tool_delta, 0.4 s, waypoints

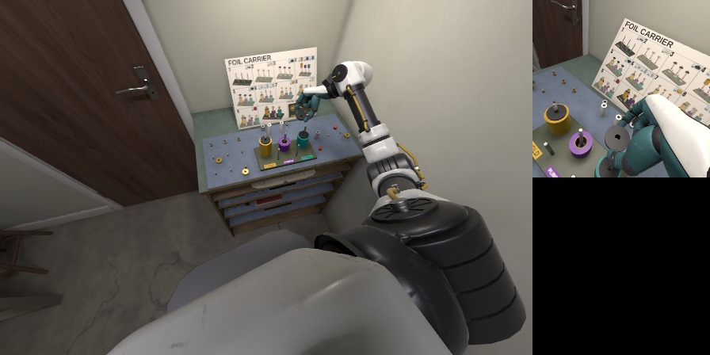R 140 489 581, -31 93 -21, -56 0 83, 22, tips 15 21 124, 15 72 126, 7 45 63, -10 43 56, -22 42 51. Base. Camera 672, 0 86 52, 100 0 0

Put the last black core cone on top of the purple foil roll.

R557504531511500473485t501511498i501488497m500500500r500499500l500500500 B500500500
